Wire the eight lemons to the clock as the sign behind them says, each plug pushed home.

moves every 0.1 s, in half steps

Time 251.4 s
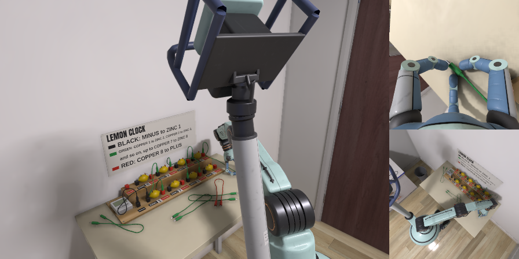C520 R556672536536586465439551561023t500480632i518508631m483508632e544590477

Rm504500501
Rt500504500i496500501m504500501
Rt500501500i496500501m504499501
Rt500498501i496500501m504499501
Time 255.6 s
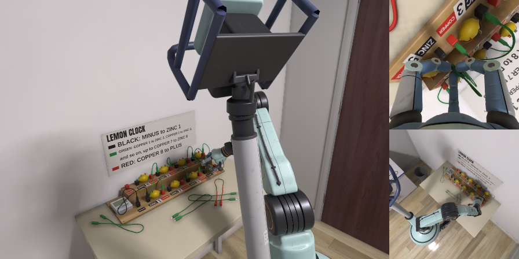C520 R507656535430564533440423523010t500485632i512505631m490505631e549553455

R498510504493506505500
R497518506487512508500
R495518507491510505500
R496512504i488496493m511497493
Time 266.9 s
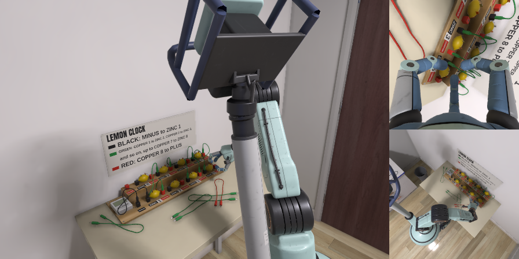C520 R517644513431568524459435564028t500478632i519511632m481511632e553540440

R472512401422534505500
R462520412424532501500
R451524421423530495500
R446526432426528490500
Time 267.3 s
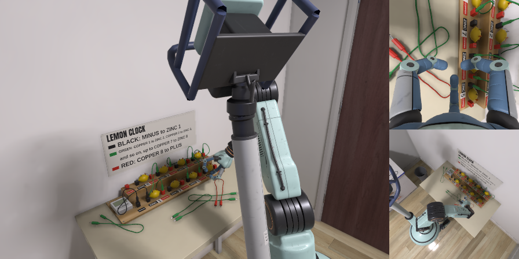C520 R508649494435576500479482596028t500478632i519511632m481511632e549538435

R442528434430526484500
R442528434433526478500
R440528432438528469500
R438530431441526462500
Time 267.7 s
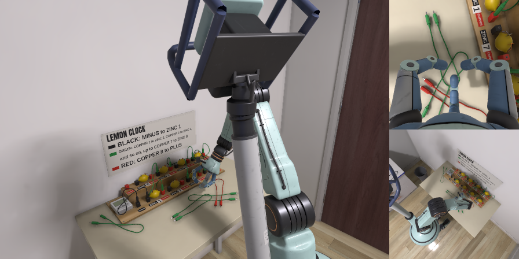C520 R498654480446581477497525597028t500478632i519511632m481511632e543540437

R435530427449524458500
R435530425457522457500
R435530427465518460500
R442526436476512465500
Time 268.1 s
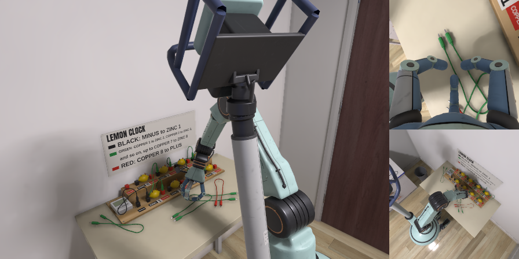C520 R483662462469584455526553581028t500478632i519511632m481511632e532545438

R454522447483506474500
R467516460490502483500
R481510478495500491500
hold
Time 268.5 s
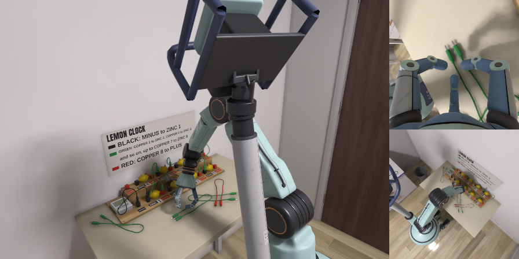C520 R478665455479584450534554577028t500478632i519511632m481511632e525548438

hold
hold
R493498507500486502500
R483500514500472502500
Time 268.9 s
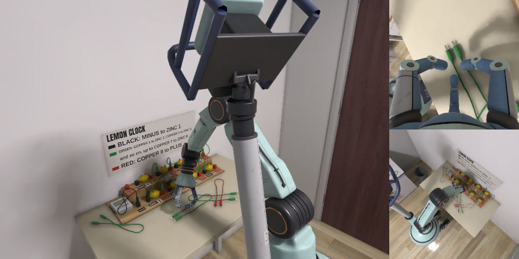C520 R477664456482584449528554579028t500478632i519511632m481511632e524549439

R478502517500460500500
R478500517500454500500
R478500515500458500500
R481500512500468500500
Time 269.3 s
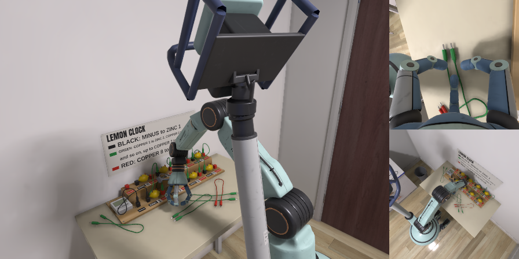C520 R472664459498584446502554584028t500478632i519511632m481511632e517556442

R489500507500482500500
R496500502500494500500
hold
hold
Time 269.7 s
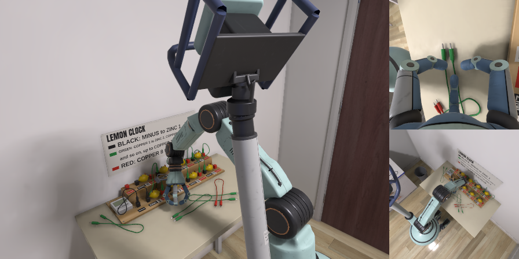C520 R472664460501584445498555584028t500478632i519511632m481511632e515558443

R500506484502498500500
R500512468
R501518460500498500500
R500524464500498498500
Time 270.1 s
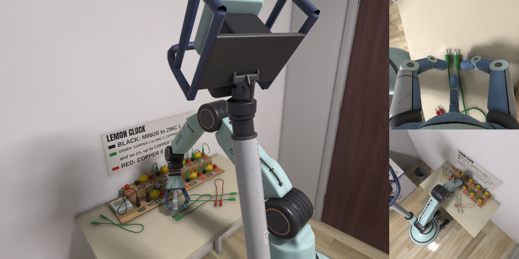C520 R472667453502584446496554584028t500478632i519511632m481511632e515556441

R499528474
R500526486500504500500
R499516494500528502500
R498504498500554500500
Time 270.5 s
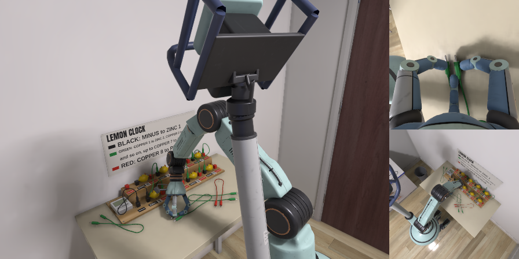C520 R471672450495584446508554584027t500478632i519510632m482511632e514556441

R498502498500568500500
R496502500500570500500i500501501m499500501
R496500500500572500500i500502501
R498502500500566500500
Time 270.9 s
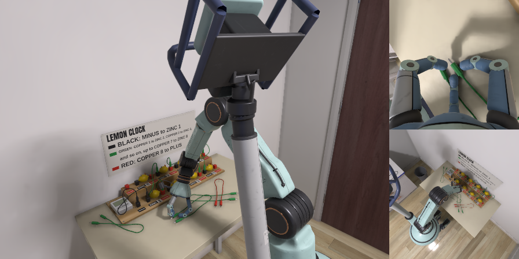C520 R470672451470584456549553569027t500478632i519510632m481510632e521550438

R500508500500542500500m499501501
R500512500i500503501
Rm498502502
Ri501505502m498503503
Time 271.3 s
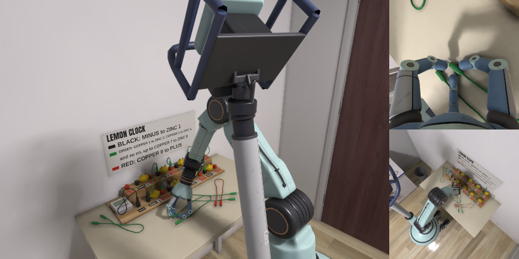C520 R470672451465585460557553563026t500478632i519508632m482509631e523548437

Ri501506502m498504503
Ri501507502
Rt500505500i496503502m503501503
Ri496501501m503500502
Rt500505500i496500501m504500501
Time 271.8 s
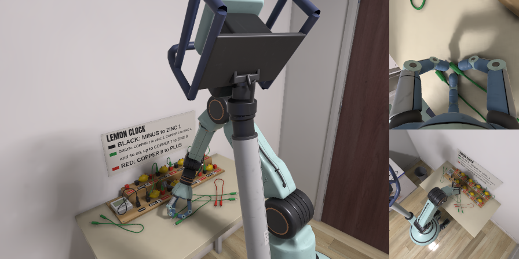C520 R470672451465585461557553563020t500482632i517507632m484507632e523548437

R498510498t500504500i495500501m505500501
Rt500504500i495500501m505500501
Rt500499500i495500501m505500501
Ri497501500m505499500
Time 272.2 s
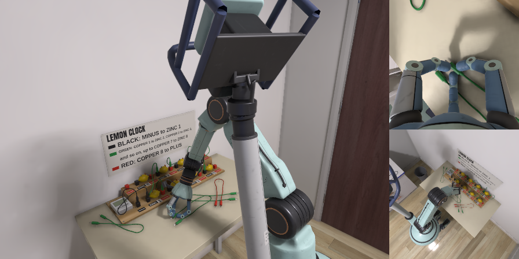C520 R469672451465585461557553563013t500484632i513505633m488505633e523548437

Ri500502500m505499500
Rt500501500i498502500m501501500
Rt500504498i494500497m505500497
Rm504500497
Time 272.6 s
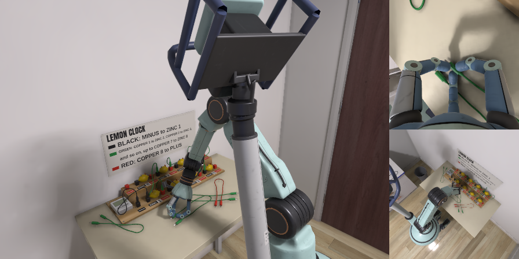C520 R470672451465585461557553563011t500484631i513504632m489504632e523548437

hold
Rt500502500i494499497m505499497
Ri493499497m506499497
Ri492499497m507499496
R500506498t500502500i491499495m508498495
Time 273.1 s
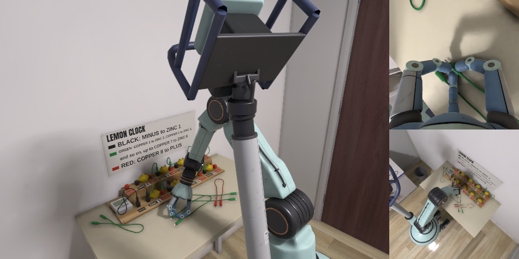C520 R470672451465585460557553563009t500486630i512504632m489504632e523548437

R500490498
R500472498t500502500i490498494m510498494
R502446498502494504500t500502500i489497493m511497493
R506426499509490507500m512497492
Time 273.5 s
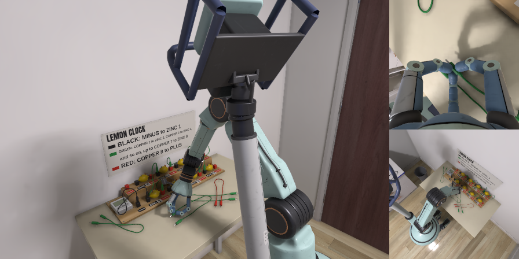C520 R470668451465585460557553563008t500488630i512504632m489504632e525545434

R512410501519482510500t500502500i488496492m512496491
R518392500526472513500i487496491m513496490
R528380497532462514500t500502500i486496490m514496490
R534370498540456514500m515496489
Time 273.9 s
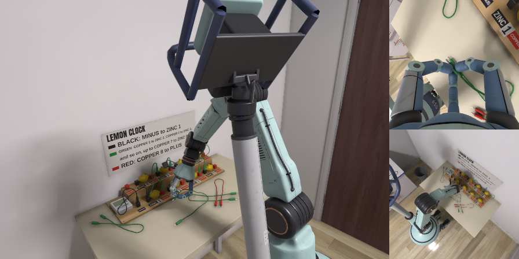C520 R474644451463588469537544582007t500489629i512504632m489504632e538533419

R534366498546450513500i485496489
R534366498547446509500i486496490
R530366499551444504500
R524366499553442504500
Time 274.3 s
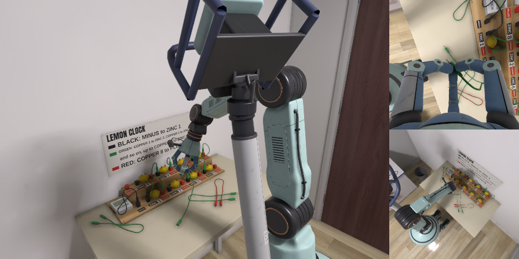C520 R481615451464593488498511599007t500489629i512504632m489504632e555525397

R518366498553442502500
R512362499554442500500i485497489m516497488
R508364497554446498500t500501501
R506362497552450498500
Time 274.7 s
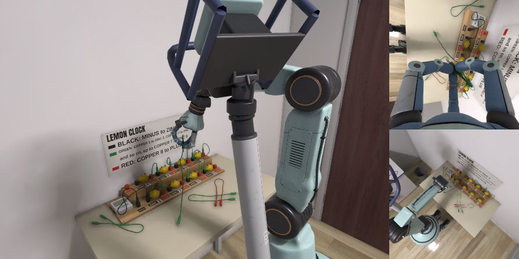C520 R484585452464593512456472586007t500489629i512505632m489504632e569525384

R504366498548456500500t500500501m515498489
R502364498546462501500
R504364498541470505500
R506366497535478508500
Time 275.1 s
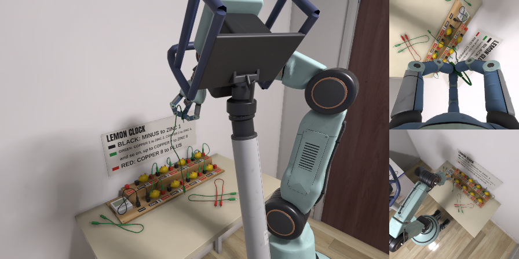C520 R485556452457585531436447556007t500489630i512505632m489504632e578526381

R504370500521488506500
R502376500t500500501m516498488
R500390502t500499502i484497488
R500406502
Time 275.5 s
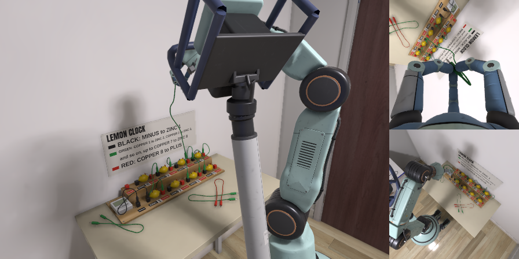C520 R486531451453580536435441547007t500489630i512505632m489504632e574526386

R500428502
R500444502
R500470500
R498492500
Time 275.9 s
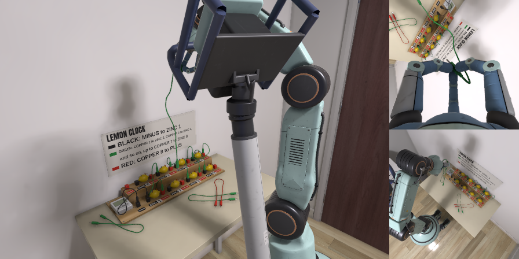C520 R486516452453581536435441547008t500488631i512505632m489504632e567525392

hold
hold
hold
hold
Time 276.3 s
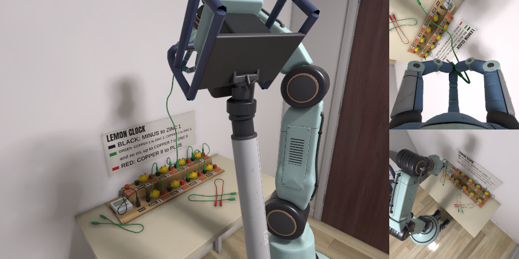C520 R486516452453580536435441547008t500488631i512505632m489504632e567525392

hold
Rt500500501
Rm517499488
hold
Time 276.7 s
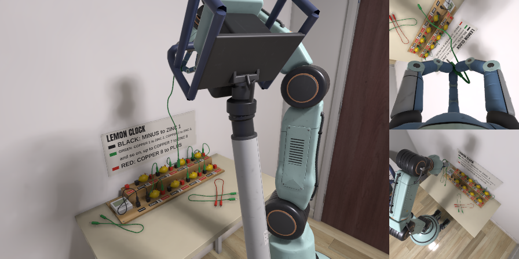C520 R486516452453580536435441547008t500488631i512505632m489504632e567525392

hold
hold
hold
hold
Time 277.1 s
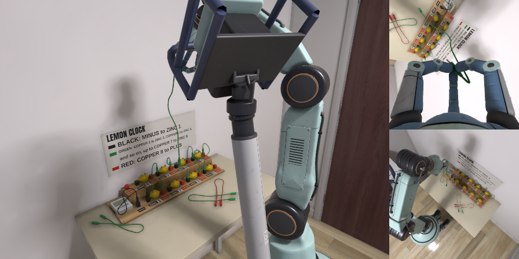C520 R486516452453580536435441547008t500488631i512505632m489504632e567525392

Ri483497487
hold
hold
hold
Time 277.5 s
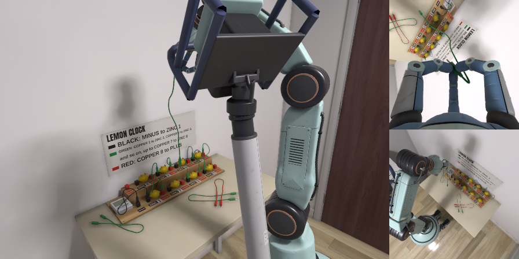C520 R486516452453580536435441547008t500488631i512505632m489504632e567525392

hold
hold
hold
hold
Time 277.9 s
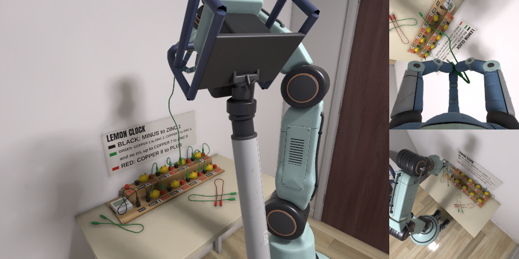C520 R486516452453580536435441547008t500488631i512505632m489504632e567525392

hold
hold
hold
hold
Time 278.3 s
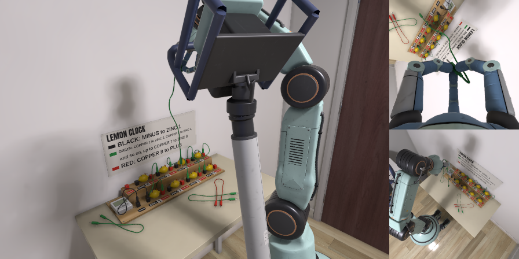C520 R486516452453580536435441547008t500488631i512505632m489504632e567525392

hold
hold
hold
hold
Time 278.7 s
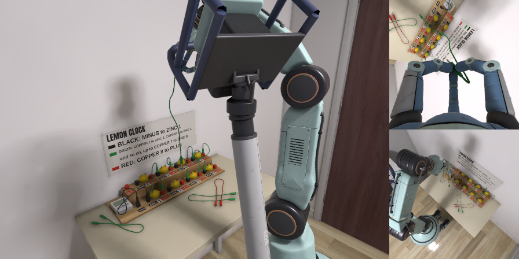C520 R486516452453580536435441547008t500488631i512505632m489504632e567525392

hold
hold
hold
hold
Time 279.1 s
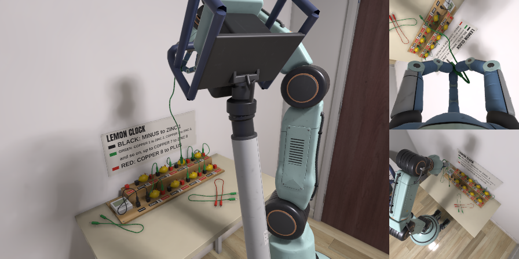C520 R486516452453580536435441547008t500488631i512505632m489504632e567525392

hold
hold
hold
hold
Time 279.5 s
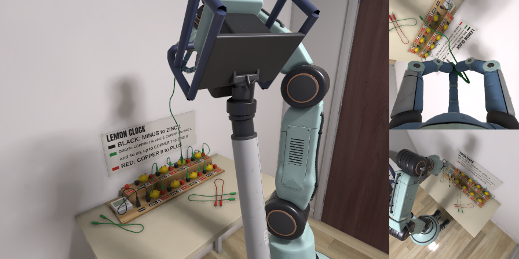C520 R486516452453580536435441547008t500488631i512505632m489504632e567525392

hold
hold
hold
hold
R502502502
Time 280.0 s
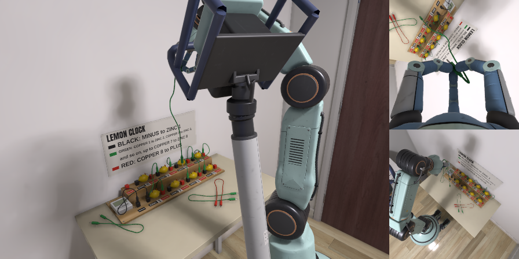C520 R486516452453580536435441547008t500488631i512505632m489504632e567525392

R513510509500506500500
R524520517500514500500
R540534530502522500500
R553548542502530500500
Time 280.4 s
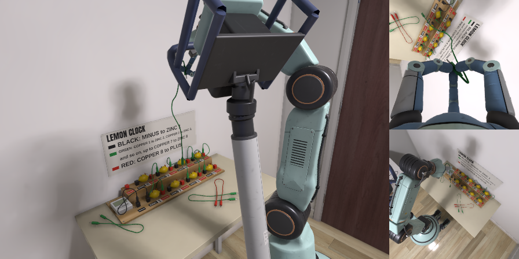C520 R490519455455580539438441552008t500488631i512505632m489504632e570525387

R568560552500538500500
R580570561500544500500
R586576567500548498500
R586576567500548498500
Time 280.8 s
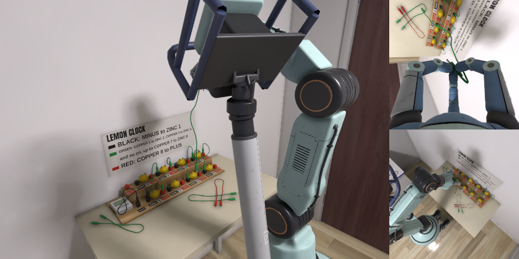C520 R508535469470580552459441569008t500488631i512505632m489504632e570526374

R584574567500546498500
R584576567500548498500
R582576567500548500500
R582576567500546500500
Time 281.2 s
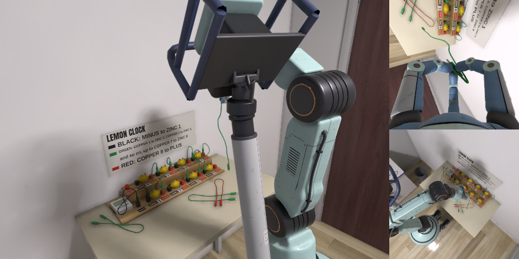C520 R526552483490581558485441579008t500488631i512505632m489504632e563527370

R573574558502540498500
R560576549502534498500
R545576537500526498500
R530578531498516498500
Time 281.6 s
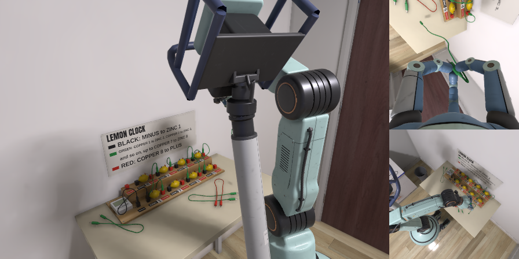C520 R540568494505581559505441581008t500488631i512505632m489504632e558526374

R504586538488496497500
R486596550476478499500
R479602563474466503500
R478604567477458509500
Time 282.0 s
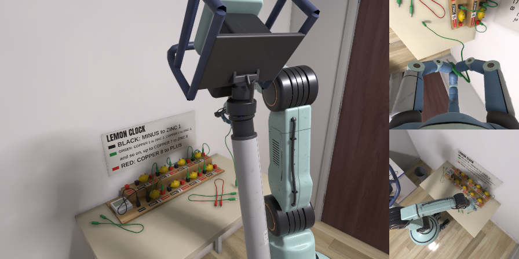C520 R539586502501587549497451587008t500488631i512505632m489504632e553525389

R476596571485452514500
R475586579496448519500
R476574589506448519500
R479564595516452520500
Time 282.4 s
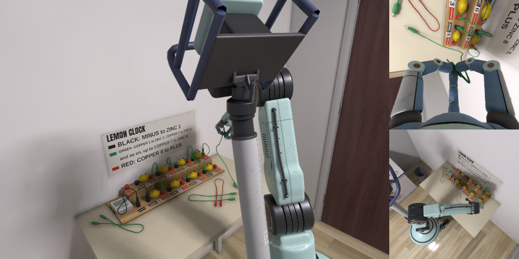C520 R532608521473589536467456584008t500488631i512505632m489504632e551529414

R479558597526456519500
R477560597532458518500
R478572585534462514500t500499501
R478590573534468512500
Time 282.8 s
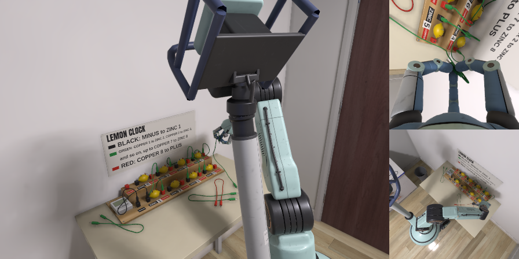C520 R527622541450577541452436560008t500488631i512505632m489504632e553538436

R482604550529476509500
R485610528523482505500m516498488
R489602511516488502500t500501500
R491588505510492499500
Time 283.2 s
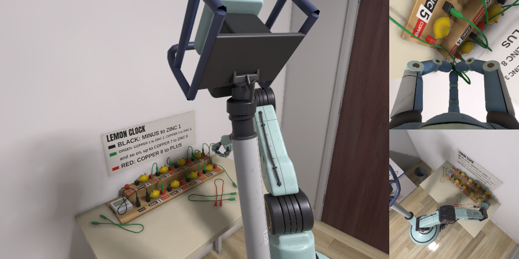C520 R524641548441567545448426542009t500486632i512505632m490505632e554549452

R494566503
R496548502502498500500
R498526502
R498508500
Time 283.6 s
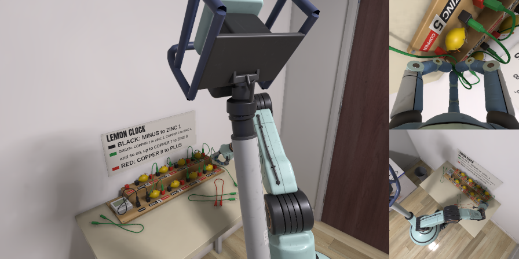C520 R523655549440566545446425538009t500487632i512505632m490505632e554555457

hold
hold
hold
hold
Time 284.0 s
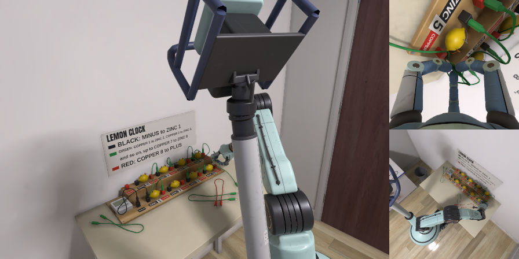C520 R523655549440566545446425538009t500487632i512505632m490505632e554555457

hold
hold
hold
hold
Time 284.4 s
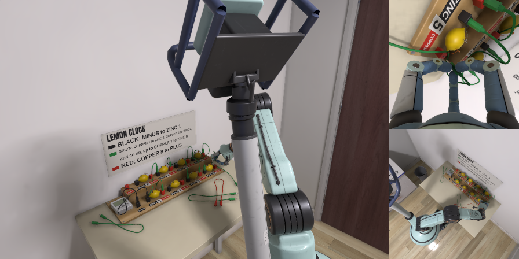C520 R523655549440566545446425538009t500487632i512505632m490505632e554555457

hold
hold
R500506502500502500500
R500514502500504502500
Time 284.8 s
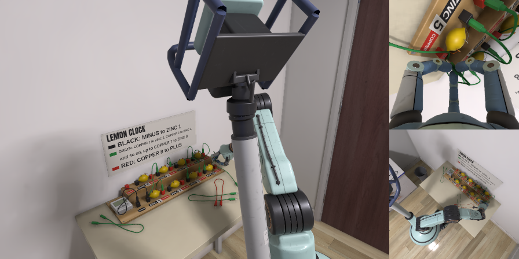C520 R523656549441566546446425539009t500487632i512505632m490505632e554555458

R498516504
R497512506
R497510506
R497510506
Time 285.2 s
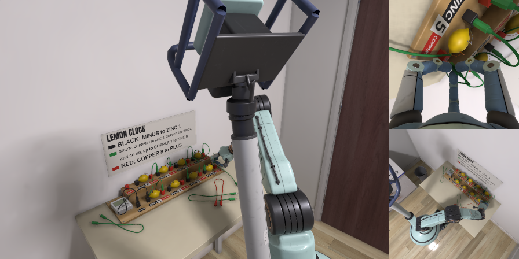C520 R522659550440566546447425539009t500487632i512505632m490505632e554557459

R498508502
R500508500i484497488
hold
hold
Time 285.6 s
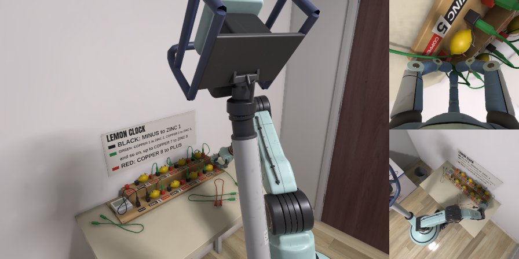C520 R522660551440566546447425539009t500487632i512505632m490505632e554558460

hold
R500512498502500502500t500505498i479493482m522494481
R502522496504500502500t500506497i478493480m523493479
R502528498504500502500t500512491i480490484m519489484
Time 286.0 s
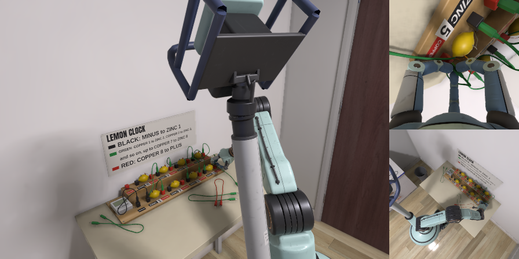C520 R522662550440564548448423537008t500490630i512506632m490506632e554559461

R500528498i480489484
R500532498t500508495
R502534498t500504500m520489483
R502532498t500502501i480488484m521488483
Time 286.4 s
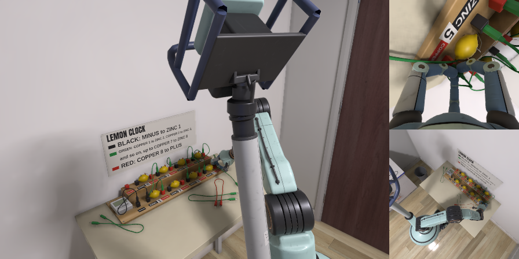C520 R522664550439563549449422536003t500499623i511508632m489508633e554560462

hold
Rt500500502i479486483
hold
R500526498
R500516498t500495504i486490488m515490488
R500506498t500486508i498497496m502497496
R500496498t500484508i507503499m493503499
